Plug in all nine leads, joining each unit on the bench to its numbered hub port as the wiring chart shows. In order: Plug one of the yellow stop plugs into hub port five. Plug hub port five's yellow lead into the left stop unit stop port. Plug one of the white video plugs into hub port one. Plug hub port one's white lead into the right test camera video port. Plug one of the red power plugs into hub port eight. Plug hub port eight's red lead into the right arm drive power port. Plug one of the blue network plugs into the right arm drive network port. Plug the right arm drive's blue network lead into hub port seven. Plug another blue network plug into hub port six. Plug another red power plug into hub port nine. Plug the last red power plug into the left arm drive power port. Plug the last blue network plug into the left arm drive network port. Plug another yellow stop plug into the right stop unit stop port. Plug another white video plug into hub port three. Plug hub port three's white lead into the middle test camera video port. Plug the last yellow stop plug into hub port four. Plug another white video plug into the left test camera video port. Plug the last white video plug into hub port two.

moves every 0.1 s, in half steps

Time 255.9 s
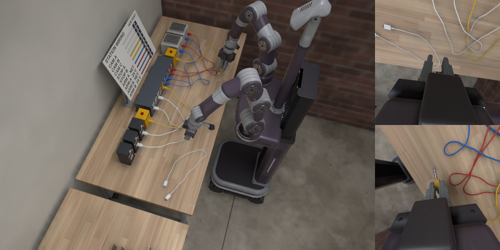C558 R551870578479594474422500563013e583753569 L498846445479598507530500595026e560742449

R417492447497536503500
R417494447497536503500
R417494449497536503500
R417492449499536503500
R417492447498536501500
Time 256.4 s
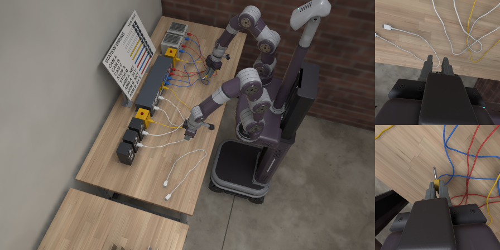C558 R529869563472594483448500585013e574753559 L498846445479598507530500595026e560742449

R417494447496536501500
R417494449496534501500
R426494454499532498500
R434494459500530496500
R435496461501530497500
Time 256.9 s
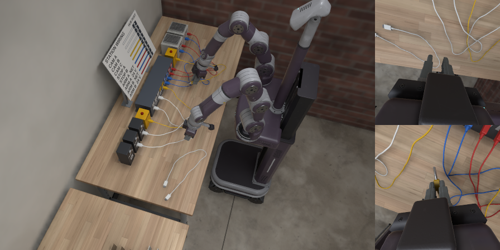C558 R507868550470595493477500597013e560753549 L498846445479598507530500595026e560742449

R434496459501530504500
R434494459500530506500
R432494460500532504500
R431496461501532502500
R429502462501534502500
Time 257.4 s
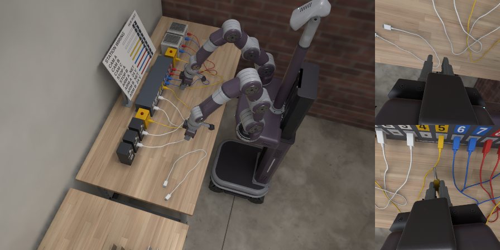C558 R490868540467595501504500600013e551758540 L498846445479598507530500596026e560742449

R432510465501534504500
R447522476499530503500
R464534491499522503500
R476536499499514503500
R483528505
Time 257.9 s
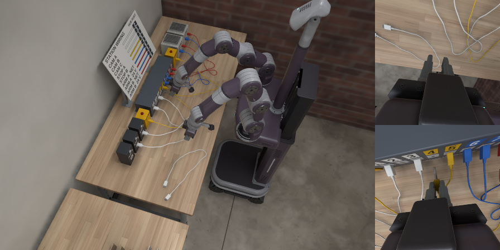C558 R474875533468594510530500595013e541770534 L498846444479598507530500595026e560742449

R488516507
R490506506
R495500504
R501500502
hold
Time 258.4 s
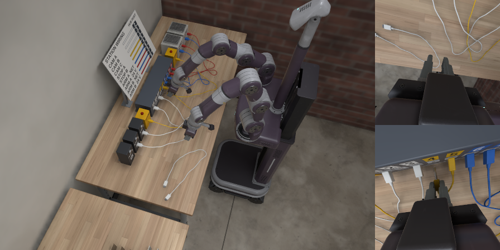C558 R472878534468594510530500595013e539773534 L498846445479598507530500595026e560742449

hold
hold
hold
R503498503
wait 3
R499500503
R494500502
